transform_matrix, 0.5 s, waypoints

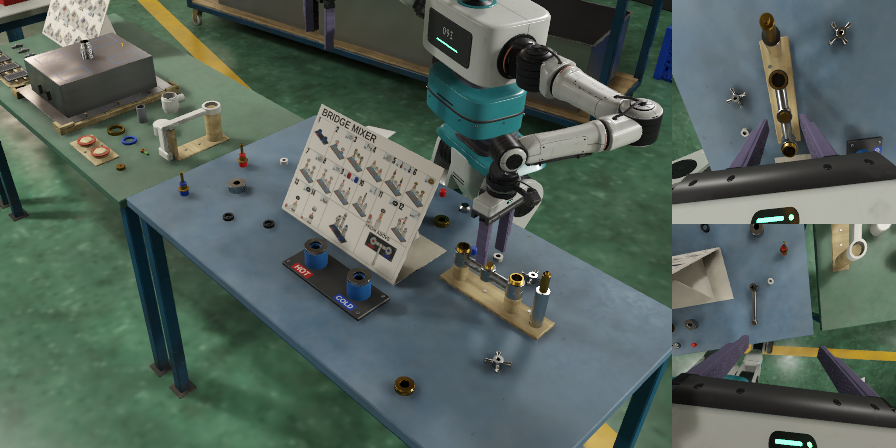R 380 -300 340, 0 0 -100, 0 -100 0, 128. L 321 508 128, 0 0 -100, 96 30 0, 58. Base. Camera 1164 1502 1168, -33 -72 -61, -91 42 0
right matrix: 1.000 -0.002 -0.003 0.380 -0.002 -1.000 0.003 -0.300 -0.003 -0.003 -1.000 0.340; gripper: 0.128
left matrix: -0.296 0.955 0.002 0.321 0.955 0.296 0.000 0.508 0.000 0.002 -1.000 0.128; gripper: 0.058
base: 0.000 0.000 0.000

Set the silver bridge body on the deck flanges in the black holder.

left matrix: -0.297 0.955 0.000 0.323 0.955 0.297 0.001 0.509 0.001 0.000 -1.000 0.080
